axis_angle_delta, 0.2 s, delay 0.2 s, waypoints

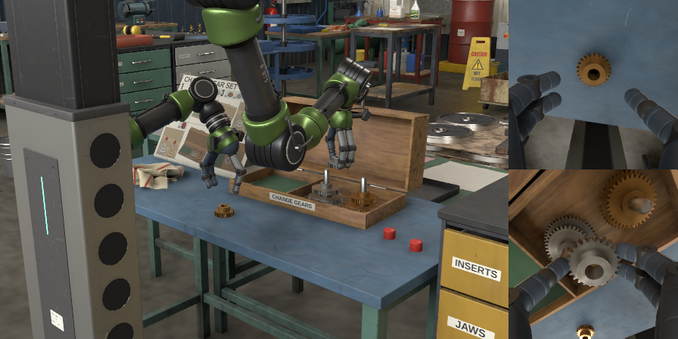R 602 -92 131, -1 -2 -100, -47 -88 2, 45, tips 0 -32 145, 12 30 146, -12 31 147. L 361 90 82, 0 2 -100, 9 -100 -2, 63, tips 0 41 145, 12 -40 146, -12 -40 146. Base. Camera -733 -1085 600, 69 67 -29, 69 -72 -1

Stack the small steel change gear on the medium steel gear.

right position: 0.5 4.1 -0.4; rotation: 0.00 0.02 1.00 3.5; gripper: 3.1; thumb: 0.0 1.6 -0.4; index: 0.0 -1.2 -0.2; middle: 0.0 -1.2 -0.3
left position: 0.0 0.0 0.0; rotation: 0.71 0.30 0.64 0.7; gripper: 6.4; thumb: 0.0 -0.1 0.0; index: 0.0 0.0 0.0; middle: 0.0 0.1 0.0
base: -0.1 0.0 0.0
